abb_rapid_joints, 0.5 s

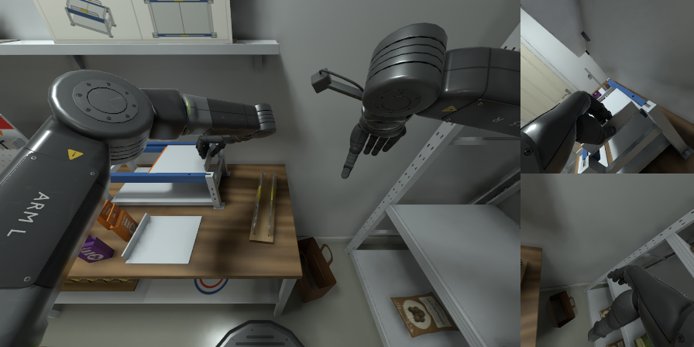R joints 125 46 -92 119 -99 110 -75, 442 -218 272, 0 0 -100, 77 -64 0, 96, tips 15 -12 123, 21 106 124, 4 106 125, -13 107 122, -28 104 102. L joints 117 0 -127 64 80 -110 127, 598 165 180, 7 42 -91, -20 -88 -42, 3, tips 16 -37 125, 22 -57 127, 4 -53 126, -13 -51 122, -28 -50 109. Torso joints 229. Base. Head 0 37. Camera 131 -2 521, 73 0 -68, 0 -100 0
T_ROB_R: MoveAbsJ [125.5,45.8,-92.2,118.6,-98.6,109.7,-74.9], vmax, fine, tool0;
T_ROB_R: g_MoveTo 96.0;
T_ROB_R: Set_thumb [15.0,-12.0,123.1];
T_ROB_R: Set_index [21.1,105.7,124.2];
T_ROB_R: Set_middle [4.0,106.3,125.3];
T_ROB_R: Set_ring [-12.5,106.7,121.6];
T_ROB_R: Set_little [-28.1,104.4,102.2];
T_ROB_L: MoveAbsJ [116.9,-0.1,-127.5,64.3,80.0,-110.0,127.5], vmax, fine, tool0;
T_ROB_L: g_MoveTo 3.1;
T_ROB_L: Set_thumb [16.1,-37.1,125.4];
T_ROB_L: Set_index [21.8,-56.9,126.8];
T_ROB_L: Set_middle [4.0,-53.4,125.7];
T_ROB_L: Set_ring [-12.9,-50.8,121.8];
T_ROB_L: Set_little [-27.8,-50.1,109.2];
Set_torso [228.7];
Set_base [0.0,0.0,0.0];
Set_head [0.0,37.2];

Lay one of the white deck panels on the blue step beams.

T_ROB_R: MoveAbsJ [125.5,45.7,-92.2,118.5,-98.6,109.7,-75.0], vmax, fine, tool0;
T_ROB_R: Set_thumb [14.9,-12.0,123.1];
T_ROB_R: Set_middle [3.9,106.3,125.3];
T_ROB_L: MoveAbsJ [116.8,-0.2,-127.6,64.3,80.0,-110.0,127.5], vmax, fine, tool0;
T_ROB_L: g_MoveTo 22.0;
T_ROB_L: Set_thumb [15.4,-26.2,124.0];
T_ROB_L: Set_index [21.8,-66.9,125.4];
T_ROB_L: Set_middle [4.0,-65.2,125.1];
T_ROB_L: Set_ring [-12.8,-65.6,121.6];
T_ROB_L: Set_little [-28.1,-65.7,109.8];
Set_base [0.0,0.1,0.0];
